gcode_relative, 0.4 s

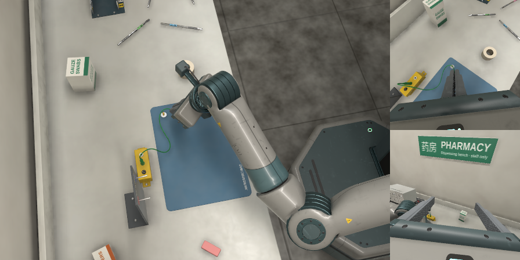R 583 -280 411, 93 29 -22, 29 -96 -3, 128. L 693 -118 61, 35 -36 -86, -71 -70 0, 3. Camera 712 423 1102, -5 -41 -91, -98 19 -3

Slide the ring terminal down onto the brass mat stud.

T1 G91 G1 X-0.1 Y-0.1 Z0.0
T2 G91 G1 X31.2 Y-19.7 Z-17.4 A-0.8 B-0.5 C6.8 S0.0
